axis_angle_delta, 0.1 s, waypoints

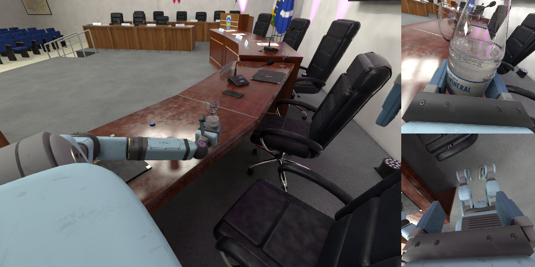R 431 49 1346, 0 0 -100, 0 -100 0, 94. L 611 647 971, 84 54 0, 54 -84 0, 62. Camera 121 72 1457, 49 66 -57, 81 -59 0

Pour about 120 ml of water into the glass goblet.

right position: -0.1 -0.1 0.1; rotation: 0.70 -0.71 -0.02 0.1
left position: -0.2 2.8 3.5; rotation: 0.85 0.52 0.06 9.1; gripper: 5.1
